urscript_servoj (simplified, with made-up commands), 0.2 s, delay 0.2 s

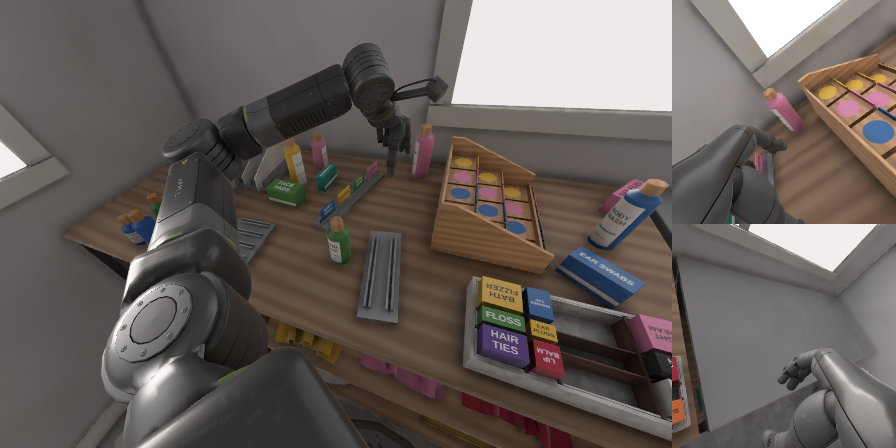R joints 101 59 -58 103 -113 105 -127, 514 -340 283, 0 1 -100, 94 -34 0, 56, tips 15 11 124, 24 82 125, 6 82 125, -10 40 66, -21 39 59. L joints 104 74 -80 106 68 -82 59, 518 402 186, 3 -8 -100, -90 -43 1, 96, tips 15 10 124, 24 -99 126, 6 -103 125, -10 -40 66, -21 -39 59. Torso joints 208. Base. Head 52 40. Camera 108 67 497, 39 60 -70, 78 -62 -10
right: servoj([1.7672, 1.0215, -1.0050, 1.7967, -1.9802, 1.8354, -2.2136])
right: rq_move(106)
right: set_thumb([0.015, 0.011, 0.124])
right: set_index([0.024, 0.082, 0.125])
right: set_middle([0.006, 0.082, 0.125])
right: set_ring([-0.010, 0.040, 0.066])
right: set_little([-0.021, 0.039, 0.059])
left: servoj([1.8214, 1.2863, -1.4022, 1.8541, 1.1884, -1.4233, 1.0266])
left: rq_move(1)
left: set_thumb([0.015, 0.010, 0.124])
left: set_index([0.024, -0.099, 0.126])
left: set_middle([0.006, -0.103, 0.125])
left: set_ring([-0.010, -0.040, 0.066])
left: set_little([-0.021, -0.039, 0.059])
set_torso([0.208])
set_base([0.000, 0.000, 0.0000])
set_head([0.9049, 0.6993])

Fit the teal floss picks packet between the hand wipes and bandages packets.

right: servoj([1.7672, 1.0206, -1.0056, 1.7956, -1.9811, 1.8355, -2.2141])
right: set_little([-0.022, 0.039, 0.059])
left: servoj([1.7737, 1.4321, -1.3644, 1.6758, 1.2526, -1.3087, 0.6908])
left: rq_move(2)
left: set_index([0.024, -0.103, 0.125])
left: set_ring([-0.010, -0.040, 0.065])
left: set_little([-0.021, -0.039, 0.060])
set_base([0.000, 0.000, -0.0001])
set_head([0.9031, 0.6993])
